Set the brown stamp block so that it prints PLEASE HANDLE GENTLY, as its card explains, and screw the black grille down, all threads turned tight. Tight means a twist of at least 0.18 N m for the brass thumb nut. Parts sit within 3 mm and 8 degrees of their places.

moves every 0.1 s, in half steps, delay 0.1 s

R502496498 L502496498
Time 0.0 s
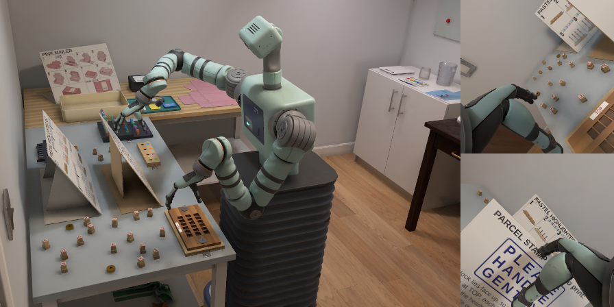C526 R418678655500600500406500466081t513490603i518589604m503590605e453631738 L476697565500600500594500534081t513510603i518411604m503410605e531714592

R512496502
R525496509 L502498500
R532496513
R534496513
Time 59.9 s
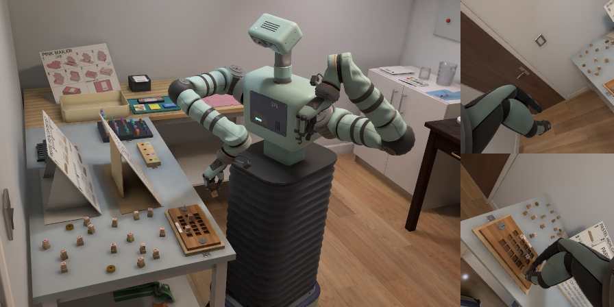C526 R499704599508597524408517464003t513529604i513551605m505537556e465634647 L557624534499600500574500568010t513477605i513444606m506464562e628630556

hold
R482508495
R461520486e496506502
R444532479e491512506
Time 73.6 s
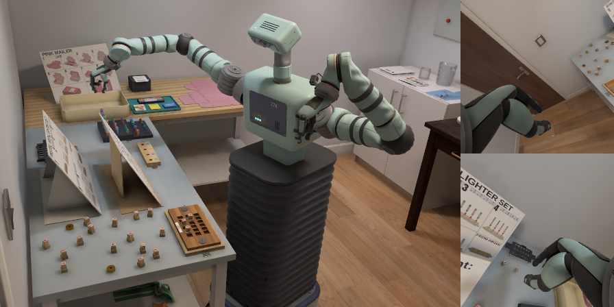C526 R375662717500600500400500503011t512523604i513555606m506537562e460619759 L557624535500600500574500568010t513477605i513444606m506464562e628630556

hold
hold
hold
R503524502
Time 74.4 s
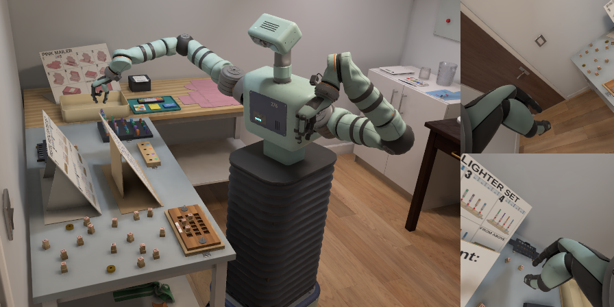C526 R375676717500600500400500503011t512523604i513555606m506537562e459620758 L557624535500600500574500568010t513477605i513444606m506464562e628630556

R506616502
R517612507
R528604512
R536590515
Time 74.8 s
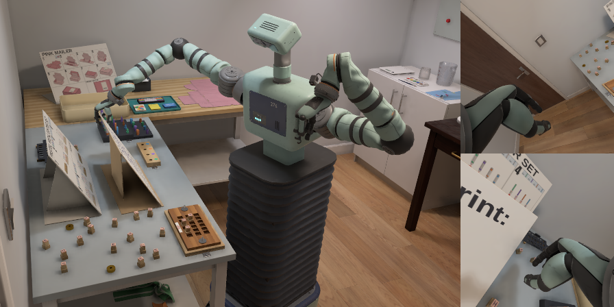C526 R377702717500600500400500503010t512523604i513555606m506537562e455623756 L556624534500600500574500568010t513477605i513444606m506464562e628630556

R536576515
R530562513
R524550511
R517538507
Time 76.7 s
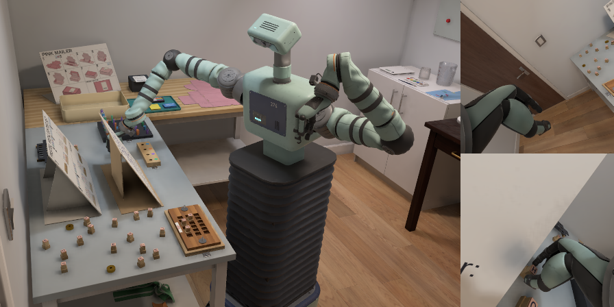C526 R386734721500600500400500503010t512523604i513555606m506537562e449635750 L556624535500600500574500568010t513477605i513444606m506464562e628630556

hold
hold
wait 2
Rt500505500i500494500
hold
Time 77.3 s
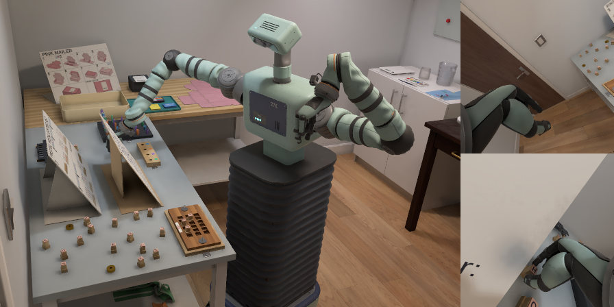C526 R386734721500600500400500503010t512523604i513555606m506537562e449635750 L557624535500600500574500568010t513477605i513444606m506464562e628630556

Rt500505500i500494500
Ri500495500
Rt501504499i501495498m500500499
Rt501505498i501493497m500500497
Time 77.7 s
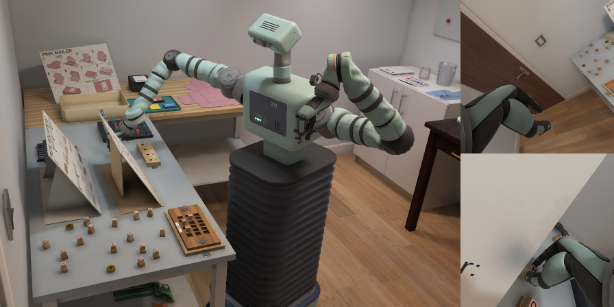C526 R386734721500600500400500503004t512527605i513551606m506537562e449635750 L557624535500600500574500568010t513477605i513444606m506464562e628630556

R502482501t501508498i501493498
R502456501m500500497
R509426504i501493498m500500497
R522402507t500507498
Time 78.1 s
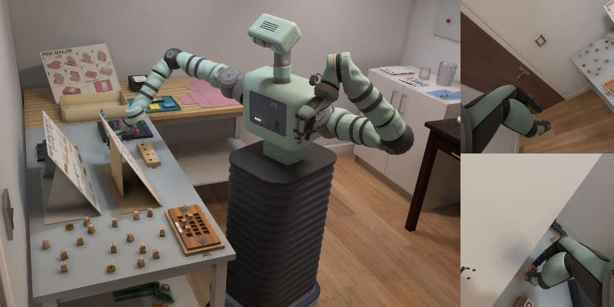C526 R385730721500600500400500503003t513528605i513550606m506537559e450632752 L556624535500600500574500568010t513477605i513444606m506464562e628630556

R543396505
R566406491501496498500
R579428464505492496500m500500498
R585456432506488494500
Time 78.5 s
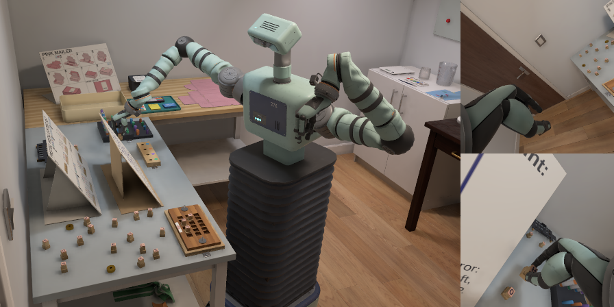C526 R394709721499600500400499502003t512527605i513550606m506537557e462621761 L557624535500600500574500568010t513477605i513444606m506464562e628630556

R585478410508488496500
R581490398508486496500
R579496394506486494500
R579498397506486494500
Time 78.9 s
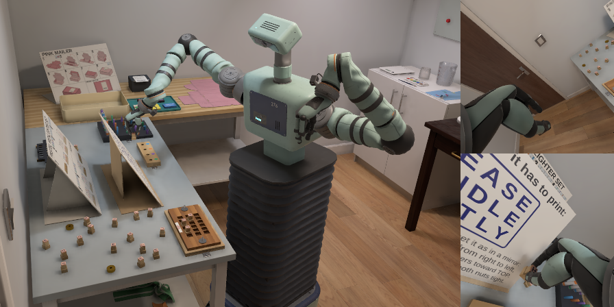C526 R412703703502600506400502493004t512527605i513550606m506537556e461620761 L557624534500600500573500568010t513477605i513444606m506464562e628630556

R579498397508486496500e435524435
R576496397508486496500e433522414
R576496397508484496500
R577498395507484493500
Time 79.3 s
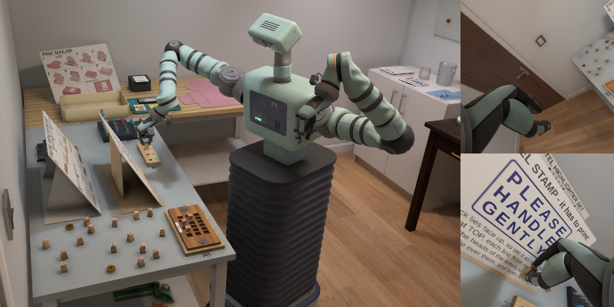C526 R429703680504599512402506483004t512527605i513550606m506537555e448626747 L557623535500600500574500568010t513477605i513444606m506464562e628630556

R577496395507486493500
R578498398506486494500
R576498397506486494500
R576500397506488494500
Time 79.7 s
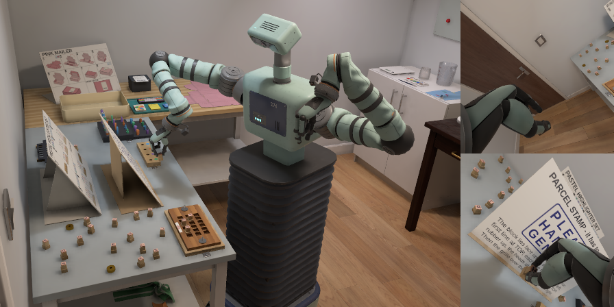C526 R446703657506598519405511472004t512527605i513550606m506537555e437630720 L557624534500600500573500568010t513477605i513444606m506464562e628630556

R572506397504490493500
R566514395503490495500e523510366
R559522395e535504369
R550528396e542510384
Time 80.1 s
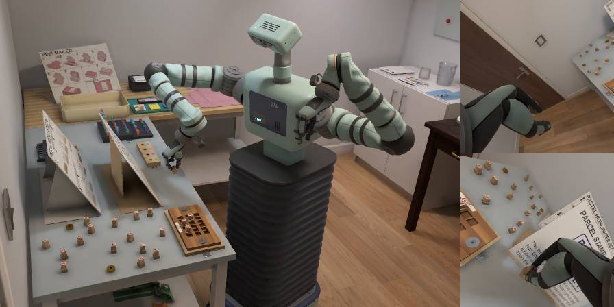C526 R462705634508597524408516465004t512527605i513549606m506537555e438633688 L557624534500600500574500568010t513477605i513444606m506464562e628630556

R543534404498498499500
R535532415
R530532431e544520435
R522530445e539516449
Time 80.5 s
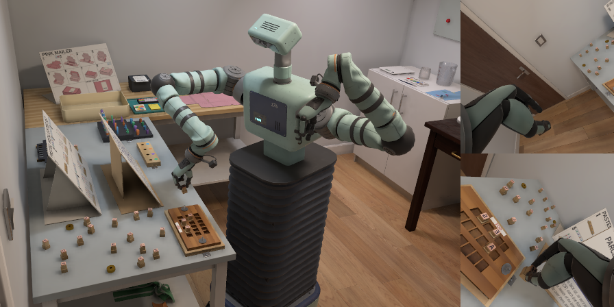C526 R472712612508596525408517465004t512527605i513549606m506537555e448637665 L557624534500600500573500568010t513477605i513444606m506464562e628630556

R514526461
R508524477
R502518489
R499506497
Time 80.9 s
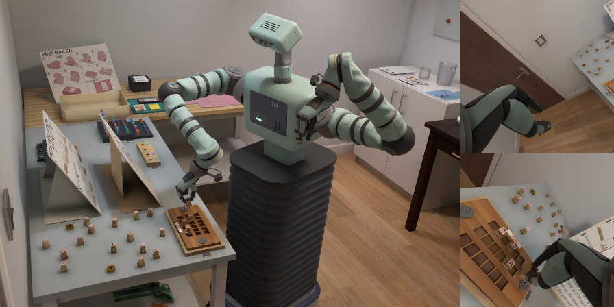C526 R476719602508597525408517464004t512527605i513549606m506537555e456641656 L557624534500600500574500568010t513477605i513444606m506464562e628630556

R499498502
hold
hold
hold
hold
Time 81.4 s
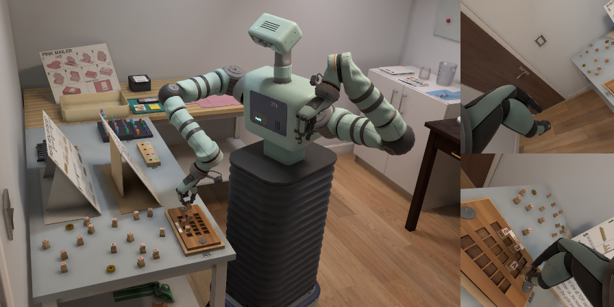C526 R476720602508597524408517464004t512527605i513549606m506537555e456642656 L557624534499600500574500568010t513477605i513444606m506464562e628630556

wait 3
R499498504
R497498505
hold
hold
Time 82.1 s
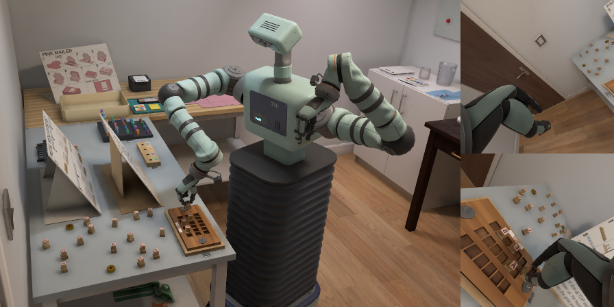C526 R476720602508597524408517464004t512527605i513549606m506537555e456642656 L557624534499600500574500568010t513477605i513444606m506464562e628630556

hold
R501516503498504499500
R499534502499508497500
R501534503499506497500
R502522501
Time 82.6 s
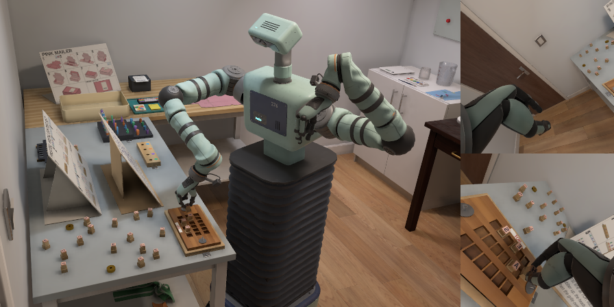C526 R476724602510597524407518467004t512527605i513549606m506537555e456645656 L557624534499600500574500568010t513477605i513444606m506464562e628630556

R501512503e507502493
R499506502e508494491
R499502497
R499500494497500501500
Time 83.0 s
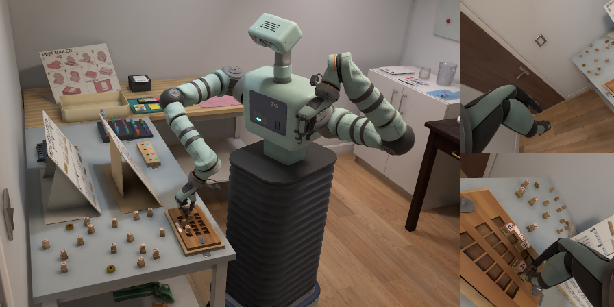C526 R476728602510597523407518468004t512527605i513549606m506537555e457646655 L557624534499600500574500568010t513477605i513444606m506464562e628630556

R500498500489500505500
R502498508480500508500e495492504
R502500511477500509500t502508498e496484502
R502500511477500509500e499482497
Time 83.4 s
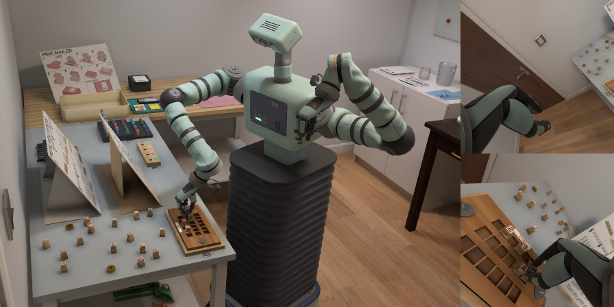C526 R476729601507598516407512467004t512527605i513549606m506537555e457645655 L557624534499600500574500568010t513477605i513444606m506464562e628630556

R504502512479500510500e504484493
R504506512483500508500e508486491
R502506508489500505500e507490493
R501504506
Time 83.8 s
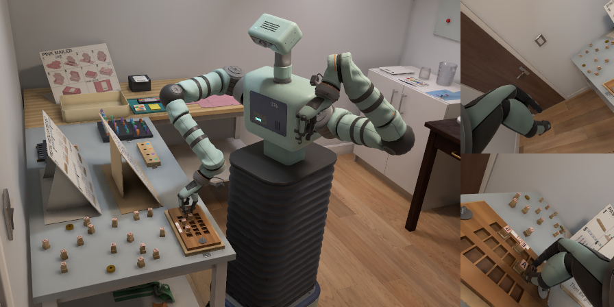C526 R476730603501600500406501466004t512527605i513549606m506537555e457641654 L557624534499600500574500568010t513477605i513444606m506464562e628630556

Re506496494
hold
hold
hold
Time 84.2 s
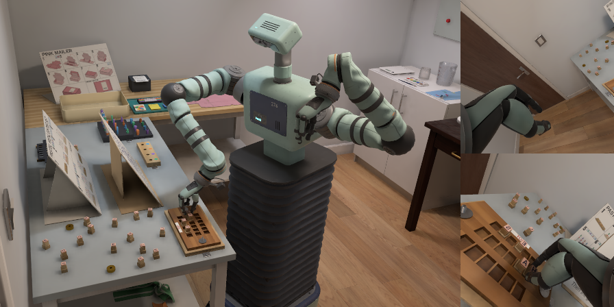C526 R476731603500600498406499466004t513527605i513549606m506537555e458640653 L557624534499600500574500568010t513477605i513444606m506464562e628630556

Rt501504499i501497499
Rt499500500i500499500
Rt500499500i500501500
Rt500498500i500502500
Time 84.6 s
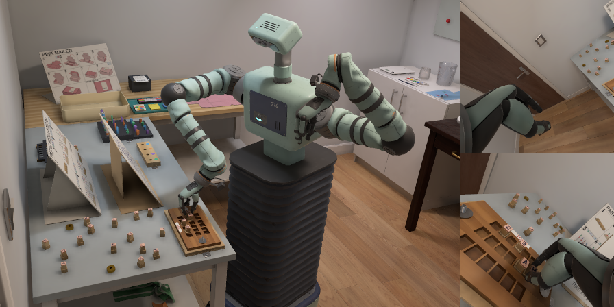C526 R476731603500600499406499466005t513527605i513550606m506537555e458640653 L557624534499600500574500568010t513477605i513444606m506464562e628630556

Rt500498500
Rt500497500i499503500
Ri499505500m500500501
Rt500499500i499504500m500499503
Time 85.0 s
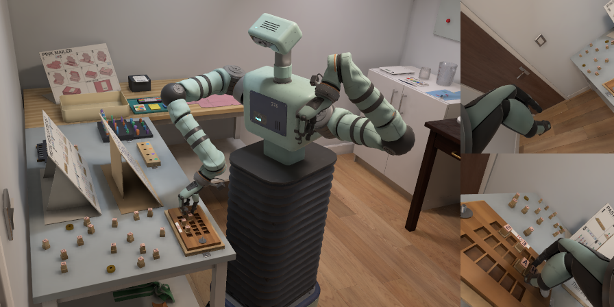C526 R476731603500600499406499466008t512524605i513552606m506537555e458640653 L557624534499600500574500568010t513477605i513444606m506464562e628630556

Ri500502500m500499503
Rm500499503
R501486503m500499503
R501464503m500500502e505462496
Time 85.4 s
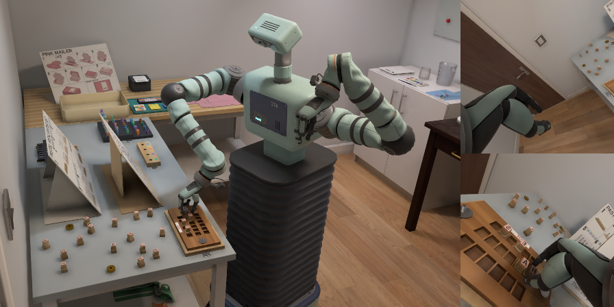C526 R476731603500600499406499466011t512523605i513556606m506536559e458640653 L557624534499600500574500568010t513477605i513444606m506464562e628630556

R501442503m500500502e506442499
R501428503e503436507
R501422503m499501501e497442515
R501424503m499501501
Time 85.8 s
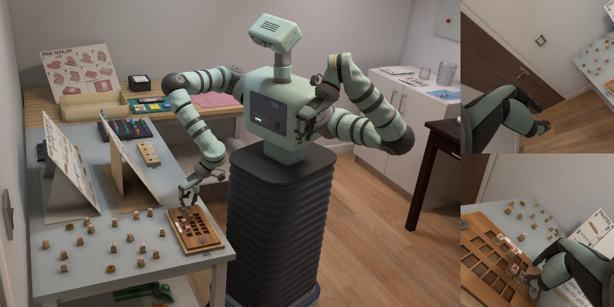C526 R476720603500600498406499466010t512523605i513556606m506536561e459629654 L557624534499600500574500568010t513477605i513444606m506464562e628630556

R498434503
R498444503
R501460503
R502480501
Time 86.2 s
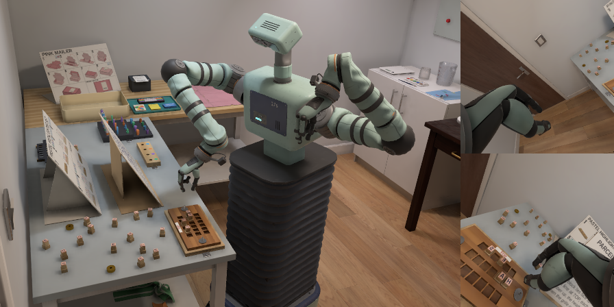C526 R476706603500600498406499466011t512523605i513556606m505537562e458619658 L557624534500600500574500568010t513477605i513444606m506464562e628630556

hold
hold
hold
R499498504
R503500507499504494500
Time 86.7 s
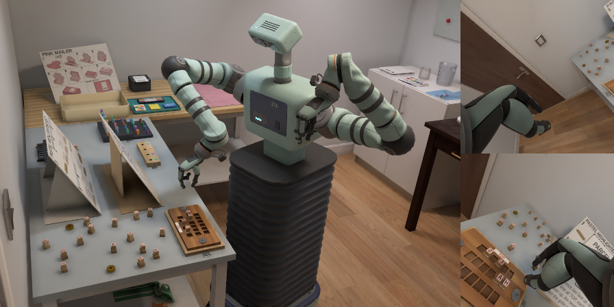C526 R476703603500600499406499466011t512523605i513556606m505537562e459617658 L557624534499600500574500568010t513477605i513444606m506464562e628630556

R508504513499510487500e494500506
R515510520500516478500e497496505
R522514524500524471500e492500509
R530514530500532461500e484502516
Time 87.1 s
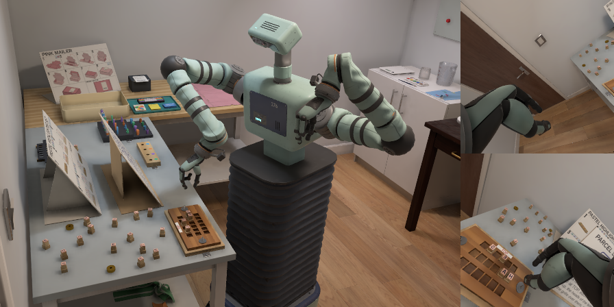C526 R479705605509600498404508472011t512523605i513556606m505537562e458617659 L557624534500600500574500568010t513477605i513444606m506464562e628630556

R540512534500542454500e481500521
R547508534500552447500e479502524
R554504534500562440500e478500526
R559494530503574435500e477500530
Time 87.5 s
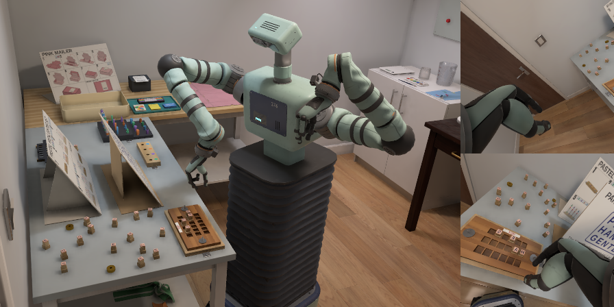C526 R488708611540591489408540502011t512523605i513556606m505537562e454617663 L557624534499600500574500568010t513477605i513444606m506464562e628630556

R561482520506586430500e476502532
R559468509510596425500e477502535
R552458499514606422500e473506540
R538450487519616421500e475506544 Le498502499
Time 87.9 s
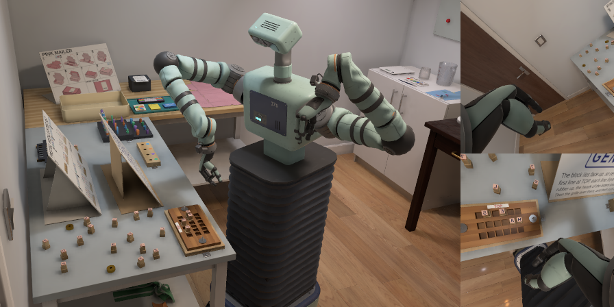C526 R502704614564564457458576550011t512523605i513556606m505537562e450616670 L557624534499600500574500568010t513477605i513444606m506464562e628630556

R518446476525620420500e475508544 Le498504499
R495444468530624419500e476508547 Le498502499
R472448467535628420500e479508549
R452456470537628419500e478512550
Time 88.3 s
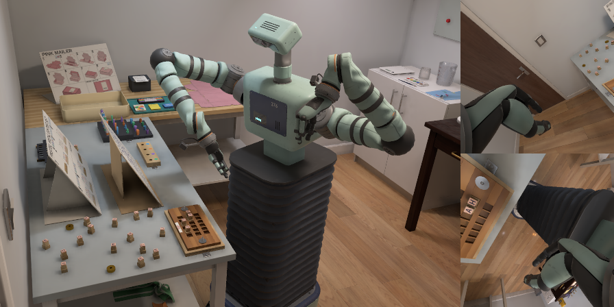C526 R505692607534545417557560556011t512523605i513556606m505537562e445616680 L557624534499600500574500568010t513477605i513444606m506464562e628630556

R435468478536626421500
R422482491538624422500
R415496505539620425500
R413506519537614431500e488508547
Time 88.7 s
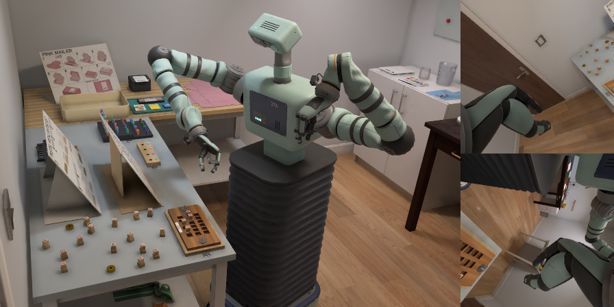C526 R490686602485565425598502482011t512523605i513556606m505537562e442617690 L557624534499600500574500568010t513477605i513444606m506464562e628630556

R416516532534608439500
R427522545532602445500
R437522551531592451500
R449524557528582459500
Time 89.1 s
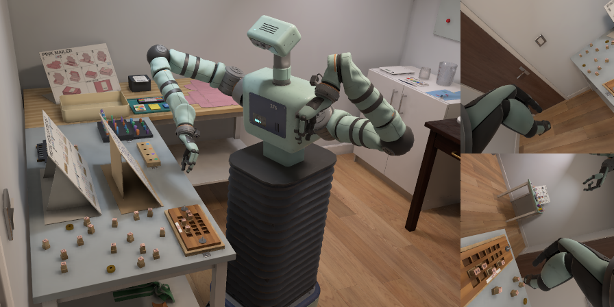C526 R472691609477591465546478414011t512523605i513556606m505537562e440618699 L557624534499600500573500568010t513477605i513444606m506464562e627630556

R459522557523572465500
R470518552521560473500e496504524
R478514543519548479500e498504513
R487512534514536483500
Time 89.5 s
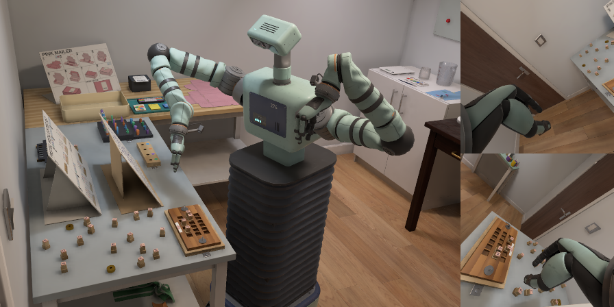C526 R463696621492599492489491401011t512523605i513556606m505537562e439618706 L557624534499600500574500568010t513477605i513444606m506464562e628630556

R493508524509522489500
R497500512505510496500
hold
R501498503
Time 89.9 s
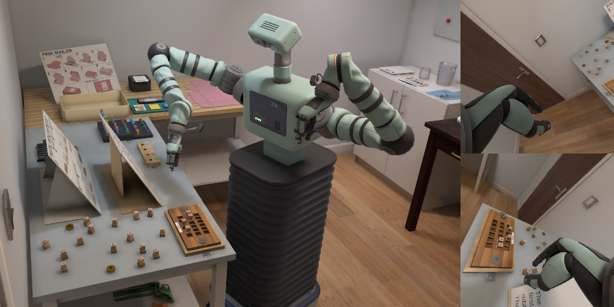C526 R461698627500600500470500404011t512523605i513556606m505537562e439618708 L557624534500600500574500568010t513477605i513444606m506464562e628630556

hold
hold
R499496502499502502500
R487488494498504503500e499506497
R465472481494508508500e499510502
